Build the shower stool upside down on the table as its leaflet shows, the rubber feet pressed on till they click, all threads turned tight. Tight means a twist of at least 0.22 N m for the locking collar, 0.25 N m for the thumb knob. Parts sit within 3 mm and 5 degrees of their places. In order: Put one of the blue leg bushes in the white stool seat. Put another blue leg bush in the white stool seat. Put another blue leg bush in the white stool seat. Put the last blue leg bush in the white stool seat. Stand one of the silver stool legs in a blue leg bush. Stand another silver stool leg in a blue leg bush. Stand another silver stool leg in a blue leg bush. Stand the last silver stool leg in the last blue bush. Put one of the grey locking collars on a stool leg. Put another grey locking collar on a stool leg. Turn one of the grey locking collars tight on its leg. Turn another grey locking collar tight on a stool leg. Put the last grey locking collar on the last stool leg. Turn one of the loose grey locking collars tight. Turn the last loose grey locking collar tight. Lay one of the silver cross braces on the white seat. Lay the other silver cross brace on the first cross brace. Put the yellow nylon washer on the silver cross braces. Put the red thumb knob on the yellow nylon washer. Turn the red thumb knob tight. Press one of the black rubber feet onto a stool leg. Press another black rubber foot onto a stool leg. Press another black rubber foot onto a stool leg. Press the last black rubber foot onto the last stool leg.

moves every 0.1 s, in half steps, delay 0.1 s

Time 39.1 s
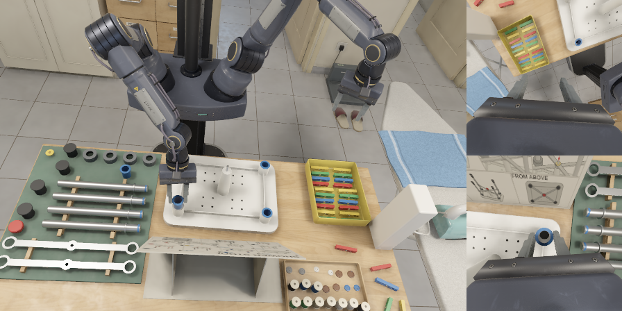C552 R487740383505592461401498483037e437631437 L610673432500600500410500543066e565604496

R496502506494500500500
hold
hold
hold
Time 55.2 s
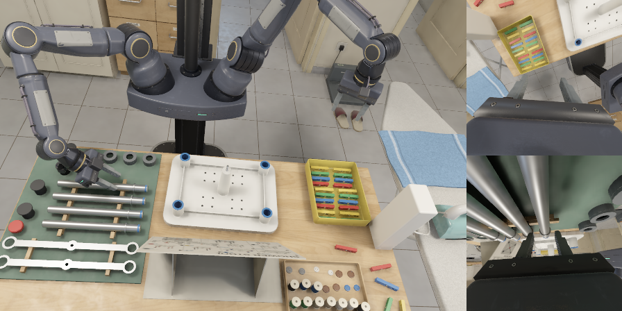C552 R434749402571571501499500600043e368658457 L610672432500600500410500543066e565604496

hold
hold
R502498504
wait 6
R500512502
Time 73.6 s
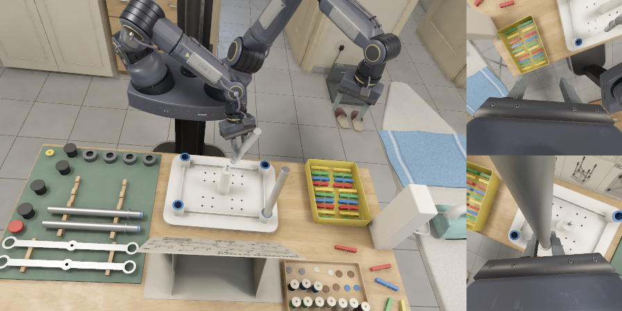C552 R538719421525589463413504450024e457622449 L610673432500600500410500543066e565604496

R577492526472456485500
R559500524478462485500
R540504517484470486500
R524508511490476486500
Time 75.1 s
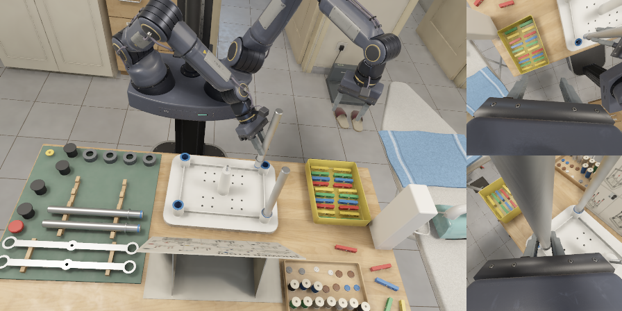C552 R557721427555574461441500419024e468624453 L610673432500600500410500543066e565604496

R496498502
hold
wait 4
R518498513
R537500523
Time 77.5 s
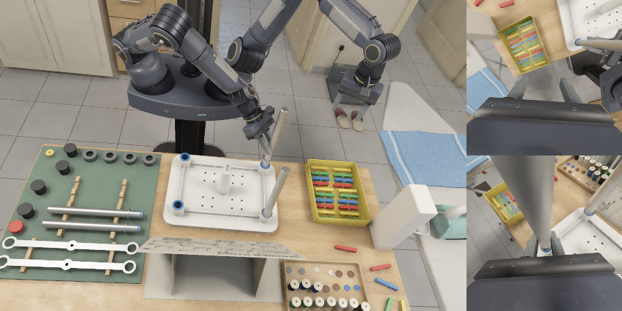C552 R564725431557570458441500419024e474629453 L610673432500600500410500543066e565604496

R498500502
hold
hold
R498510502500500498500
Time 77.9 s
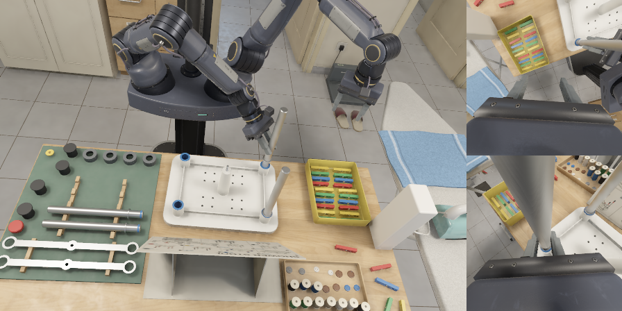C552 R564726431557570458441500419024e475629453 L610673432500600500410500543066e565604496

R498524502
R498532502
R498530502
R498526502
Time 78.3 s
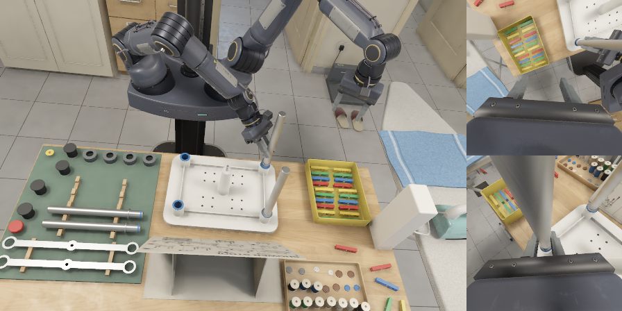C552 R564731431558570458441500419024e476633450 L610673432500600500410500543066e565604496

R498520502
R498512504
hold
hold
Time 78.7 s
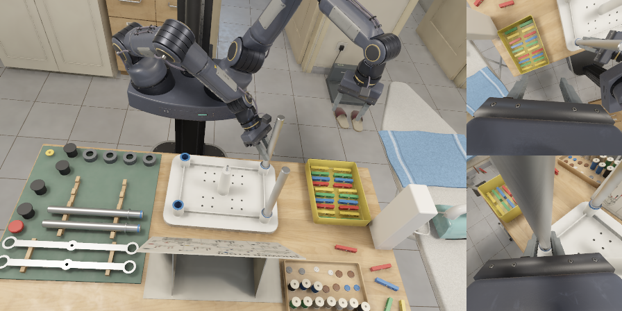C552 R564734431558570458441500419024e477636448 L610673432500600500410500543066e565604496

R498502502500500500526
hold
hold
hold
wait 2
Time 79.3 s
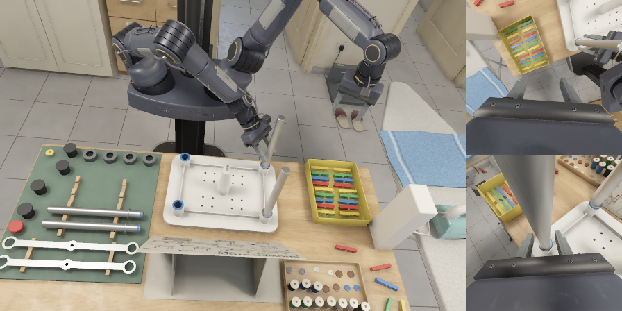C552 R564735431558570458441500419050e477637448 L610673432500600500410500543066e565604496

hold
hold
R475492517
R453484531502502502500e478470507
R435484526506514508500e483456526
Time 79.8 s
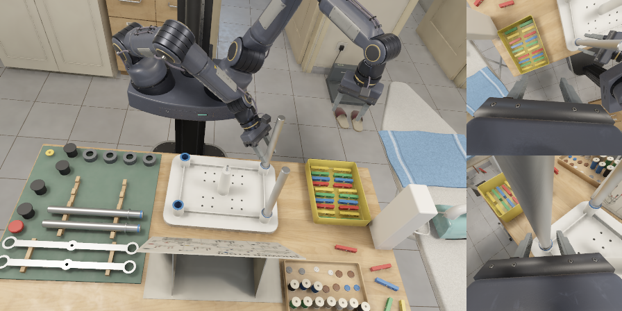C552 R563734433558570458441500419050e476636447 L610673432500600500410500543066e565604496

R426490512514530516493e491454536
R406500485521544525500e479458525
R387508463529552529500e460472501
R370512446535554529500
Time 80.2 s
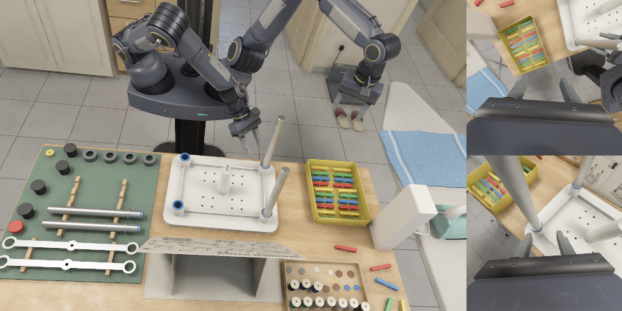C552 R547732435543579455427500431050e472627453 L610673432500600500410500543066e565604496

R364512442537552525500
R364512442537552521500
R366512442540554517500
R374512446540554513500e407526449
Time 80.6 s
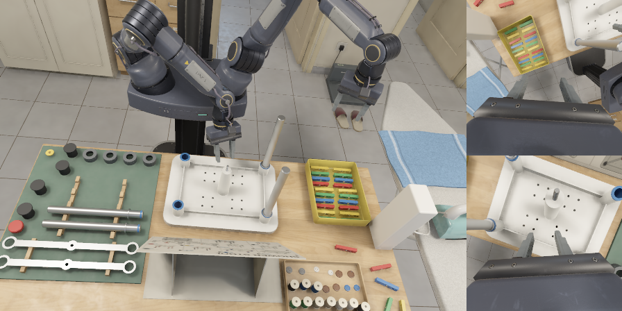C552 R520735423512594468407499463043e457625446 L610673432500600500410500543066e565604496

R378510446538556507500e405530453
R384510446536560503500e409530463
R393510451534560499500
R397510453532562495500
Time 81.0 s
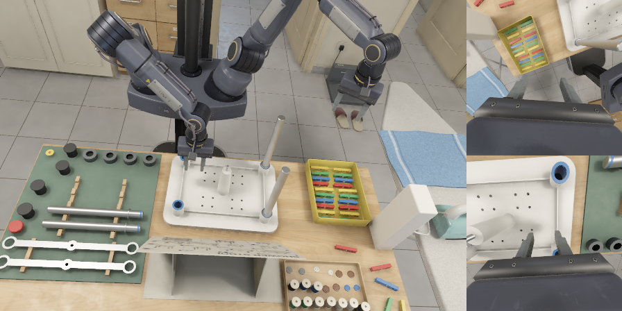C552 R494737412499600493400499503043e437630437 L610673432500600500410500543066e565604496

R401510451530562491500
R405510451528562487500
R411510451526562485500
R411508451525562481500e414546495
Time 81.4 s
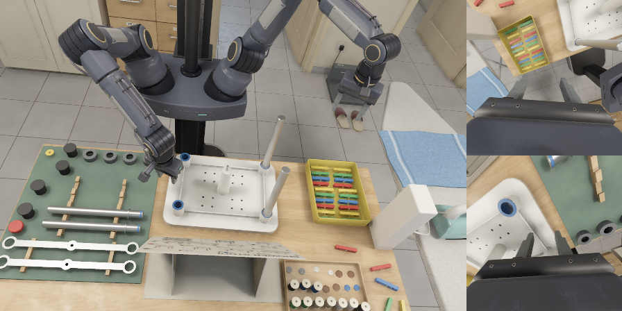C552 R474740402508599515412500547043e419637434 L610673432500600500410500543066e565604496

R413508449525560479500e412550499
R413510449523560475500
R416510445519560473500
R420512448515558470500
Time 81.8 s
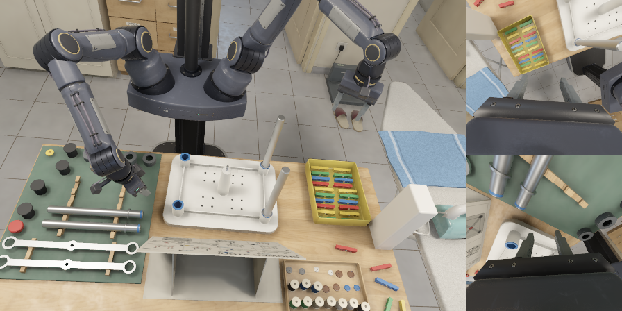C552 R455742392532592524441500581043e401646435 L610672432500600500410500543066e565603496

R427510452513554470500
R437510458511548472500
R451512465507542476500
R467514475503534478500
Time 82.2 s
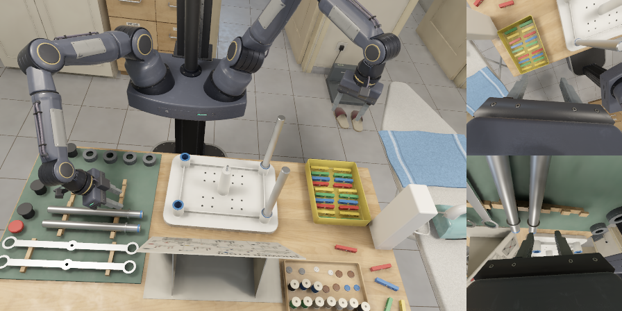C552 R439744381558580514477500597043e387657438 L610672432500600500410500543066e565604496

R478514483501528482500
R490514492500520488500
R496514496500512494500
R500510500
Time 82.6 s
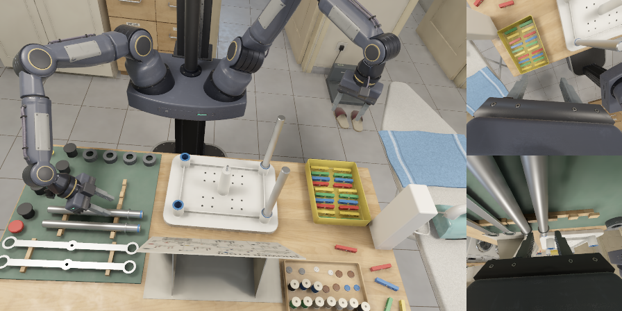C552 R434747377570571502498500600043e380663441 L610672432500600500410500543066e565604496

hold
hold
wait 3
R502498502
hold
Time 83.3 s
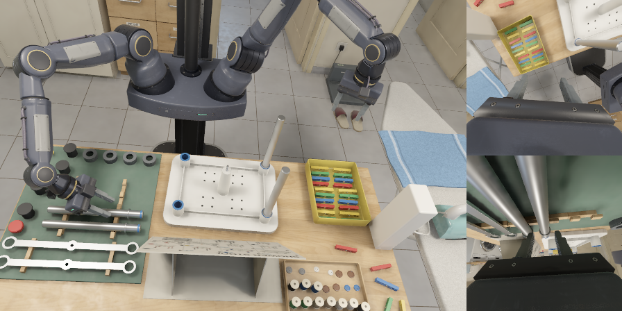C552 R434749377571571500500500600043e380665441 L610672432500600500410500543066e565604496

hold
hold
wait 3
R500514502
R500528502500498500500
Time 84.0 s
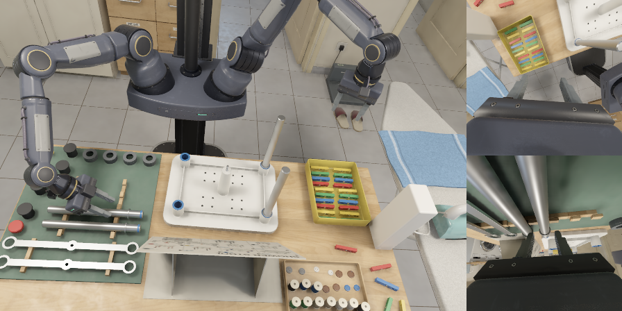C552 R434749377571571500500500600043e380664441 L610672432500600500410500543066e565604496

R500534502e498536494
R500532502e498534494
R500530504e500524496
R500524502
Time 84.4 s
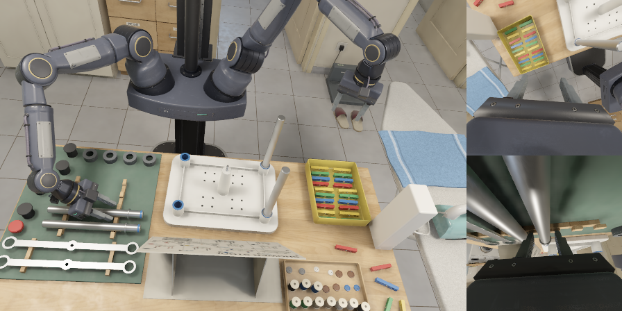C552 R435756377571571501499500600043e380670440 L610672432500600500410500543066e565604496

R498512502
hold
hold
R500498502500500500467
hold
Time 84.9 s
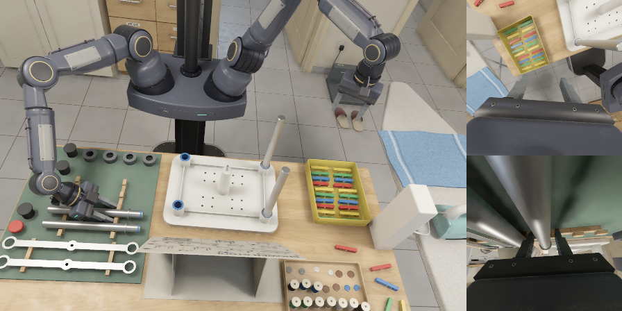C552 R434759377571571501499500600043e380672440 L610672432500600500410500543066e565604496

hold
hold
hold
hold
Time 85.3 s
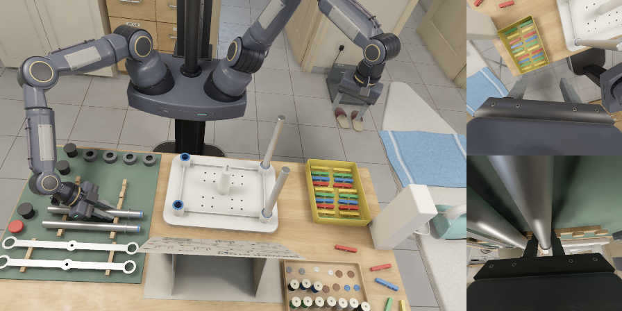C552 R434759377571571501499500600024e380672440 L610672432500600500410500543066e565604496

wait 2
R500472502
R502446502500498502500
R502440504498486510500
R506450508497472522500
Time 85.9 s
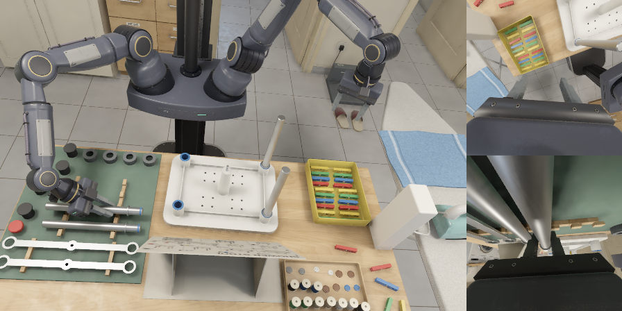C552 R434752377570572502497500600024e380668440 L610672432500600500410500543066e565604496

R514462510495458532500
R526466515491450538500
R534470515485448540500
R536472515483448539500
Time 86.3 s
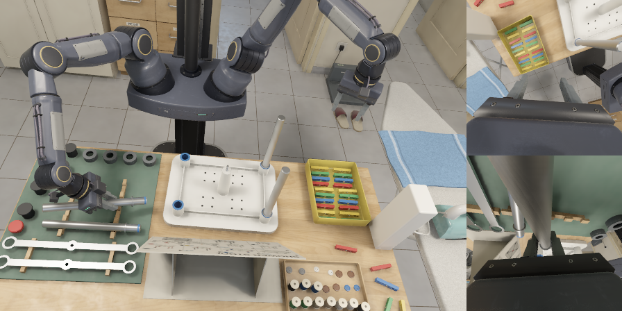C552 R438744379548586517467501594024e390657436 L610673432500600500410500543066e565604496

R540472513479448537500
R544470513475448535500e564446498
R544468511471448533500e558448506
R544466507469448529500
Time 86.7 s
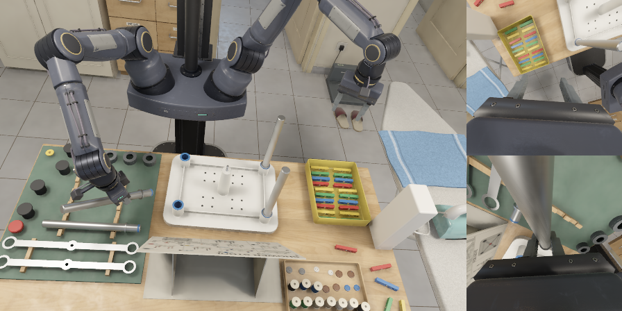C552 R447739382516598514434501575024e405644434 L610672432500600500410500543066e565604496

R548466507467448525500
R550464506463448523500
R550462506461446519500
R550460504460448515500
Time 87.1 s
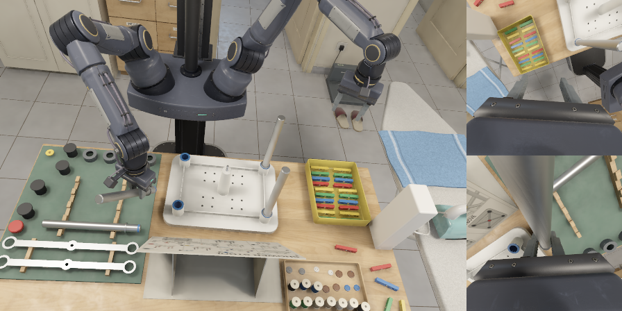C552 R457732382496600491410500544024e416633438 L610673432500600500410500543066e565604496

R550458504460448511500
R552458504458448507500
R550462504458450503500e515464534
R548466503462454499500e509472528
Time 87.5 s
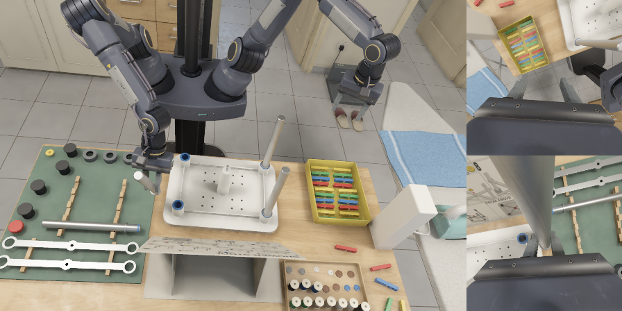C552 R468723382498592460400500507024e423622446 L610673432500600500410500543066e565604496

R542472503466458497500
R534482503470464495500
R524494503476470495500
R514504502482476495500
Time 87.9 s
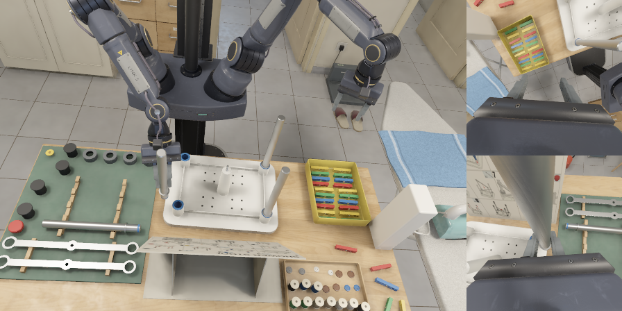C552 R477719382514580441403500477024e425617451 L610673432500600500410500543066e565604496

R506510502488484496500
R502512502492490496500
R500508502
hold
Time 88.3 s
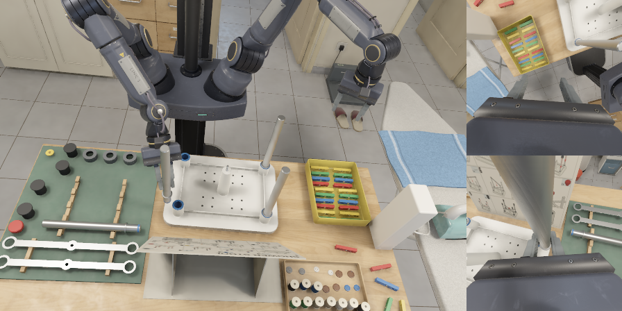C552 R479721383522574437405500467024e423619449 L610673432500600500410500543066e565604496

hold
hold
R498498500
hold
hold
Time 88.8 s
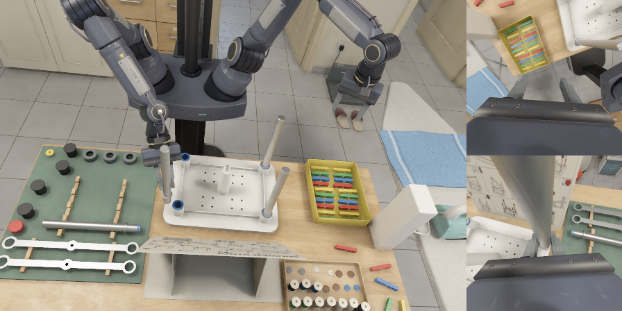C552 R479721382522574437405500467024e422619449 L610673432500600500410500543066e565604496

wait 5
R496498502
hold
hold
hold
R522498499498500500500
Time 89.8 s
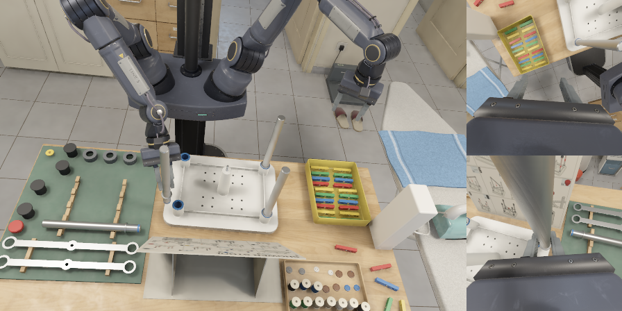C552 R478721382522574437405500467024e422619449 L610673432500600500410500543066e565604496

R542500495
R546504495
R532506497
R516504500
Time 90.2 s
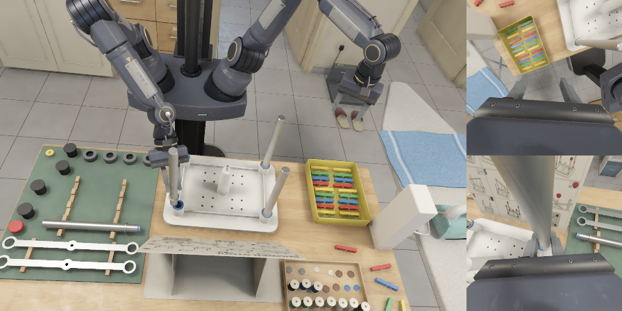C552 R485722381522574436405500467024e427621446 L610673432500600500410500543066e565604496

hold
R498500502
R498504502
hold
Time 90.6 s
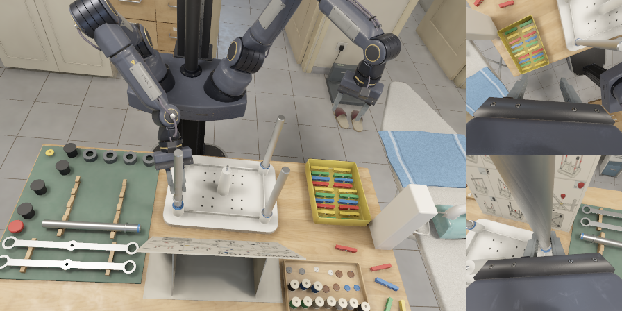C552 R488723381522574436405500467024e428622445 L610673432500600500410500543066e565604496

hold
R498500502498500500500
R498502504
R496504506496500498500
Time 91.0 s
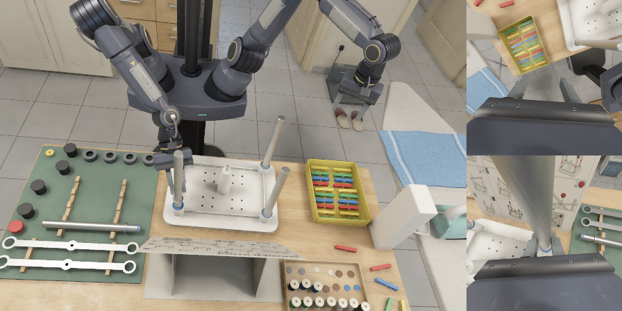C552 R488724381522574436406500467024e428623444 L610673432500600500410500543066e565604496

R496504506494500498500
R496504506494500498500
R498504506494500498500
R498504506
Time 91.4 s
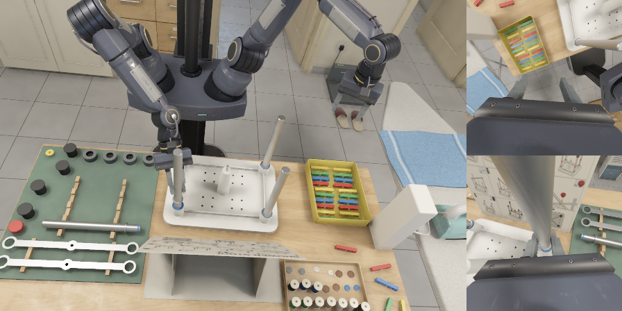C552 R487725381523571434406500467024e427624443 L610673432500600500410500543066e565604496

hold
R498500502
hold
hold
hold
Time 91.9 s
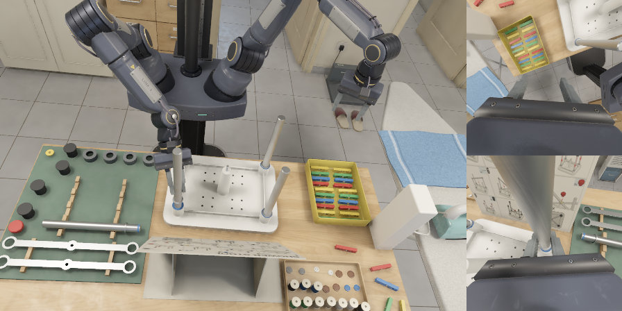C552 R487726382523570433405500467024e426626442 L610673432500600500410500543066e565604496

R498510502
R498522502
R498530502
R498532502e507524480
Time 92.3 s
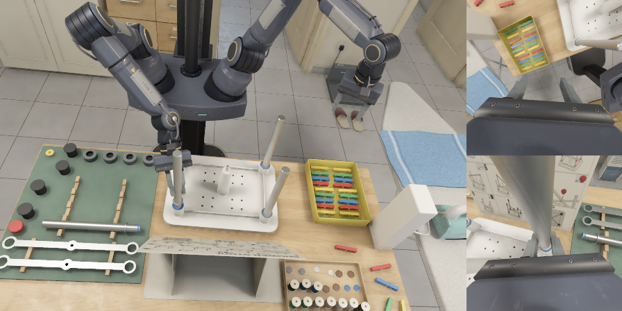C552 R487729382523570433405500467024e426628440 L610673432500600500410500543066e565604496

R500528504
R500522504
hold
R498504502
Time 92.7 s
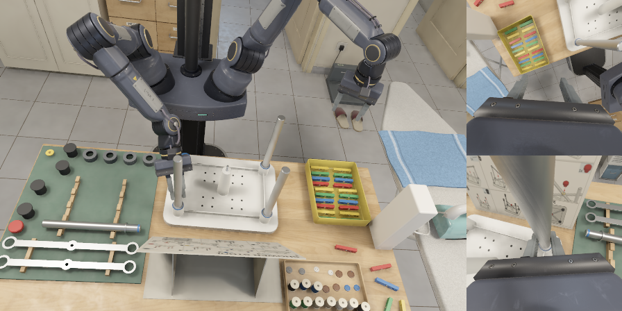C552 R487734382523570432405500467024e427632436 L610673432500600500410500543066e565604496

hold
hold
R498504502500500500526
hold
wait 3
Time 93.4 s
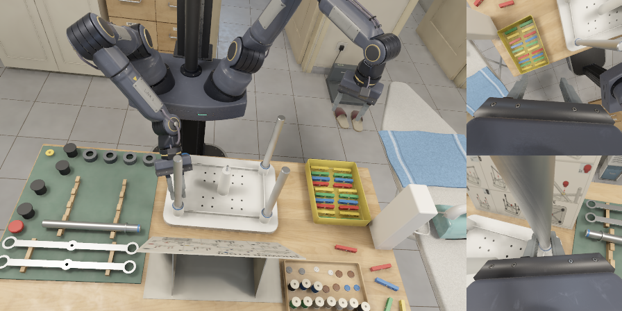C552 R487734382523570432405500467028e427632436 L610673432500600500410500543066e565604496

hold
hold
hold
hold
hold
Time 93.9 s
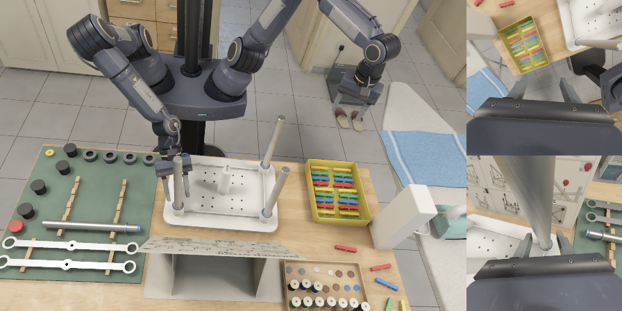C552 R487735382523570432405500467050e427633436 L610673432500600500410500543066e565604496

R489490526
R479484549502502500500
R464486555512514502500
R455496545524528507493
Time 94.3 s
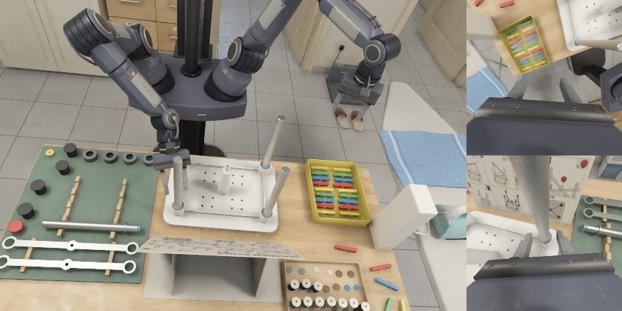C552 R485733388522571433405500469050e425631438 L610673432500600500410500543066e565604496

R437504526534538507500
R424510508542544505500
R414514493546548501500
R416516487546548497500
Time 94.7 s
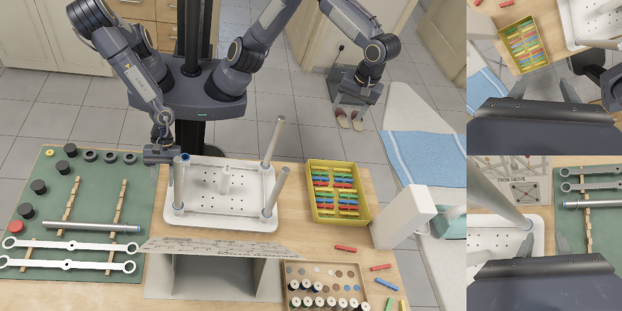C552 R471734393502587450400501497043e426623444 L610673432500600500410500543066e565604496

R416518483546550493500
R425518480546550489500e433550470
R437514478544550485500e439558468
R445514476543552483500e449560470
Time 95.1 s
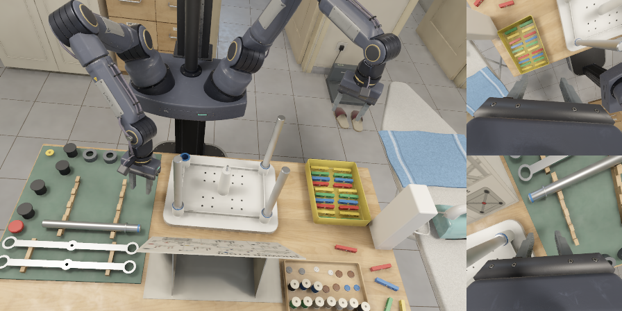C552 R455738388496598482406502533043e416628442 L610673432500600500410500543066e565604496

R453512473541554479500e457564471
R459512469537554477500e461566473
R463512467533554475500
R467512463531554471500
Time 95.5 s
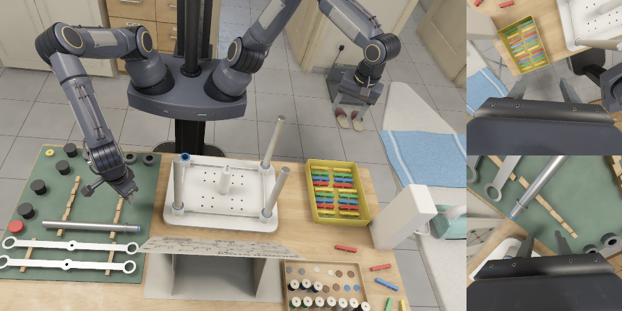C552 R445741382510599509426501567043e406641436 L610673432500600500410500543066e565604496

R469510459527554467500
R473510455523554467500
R473510455519554465500
R477512457515550464500
